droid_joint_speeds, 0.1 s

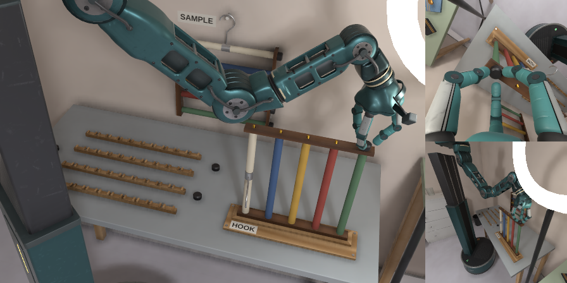R joints 30 39 83 -8 -83 -169, 551 -291 1078, 0 0 -100, -73 68 0, 26, tips 0 -21 152, 19 11 152, -18 11 152. Torso joints 806. Base. Camera -232 -743 1759, 46 61 -64, 81 -59 2

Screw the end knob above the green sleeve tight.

[0.01, -0.01, 0.00, 0.01, 0.01, 0.00, 0.83, 0.000, 0.000, 0.000, 0.000, 0.000, 0.000, 0.000, 0.000, 0.000, 0.000, 0.000, 0.000, 0.00]
